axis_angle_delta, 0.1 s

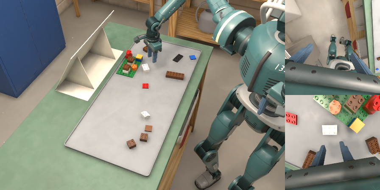R 196 -568 75, 1 0 -100, -11 -99 0, 41. L 296 192 404, 0 0 -100, 0 -100 0, 110. Base. Camera 908 391 1089, -38 -56 -74, -83 56 0

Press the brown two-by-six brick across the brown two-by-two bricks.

right position: -1.4 3.0 -0.4; rotation: 0.00 0.00 -1.00 9.5
left position: 0.0 0.0 0.0
base: 0.0 0.0 0.0
